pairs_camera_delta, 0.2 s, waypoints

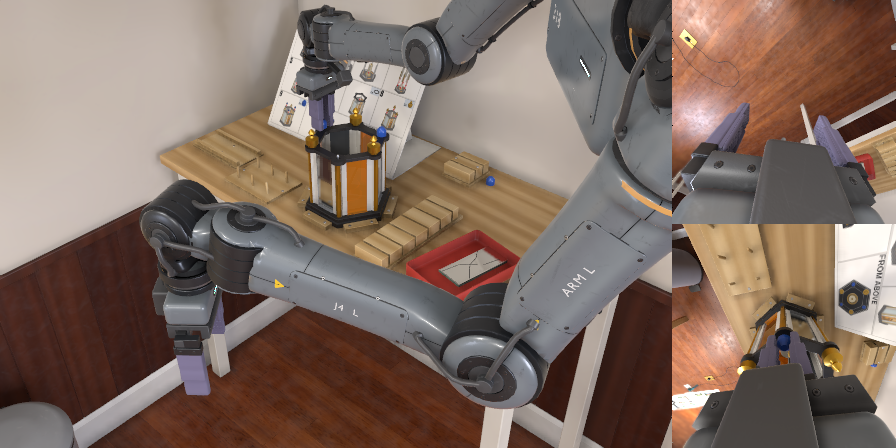R -29 -218 1571, 3 81 59, 70 -43 56, 19. L -164 164 929, 3 81 58, 5 -58 81, 94. Base. Camera 917, -3 -81 -58

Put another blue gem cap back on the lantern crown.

R: position x=+0 y=+7 z=+5 grip=-19 | L: position x=+0 y=+0 z=+0 | base forward=+0 left=+0 turn_left=+0.0
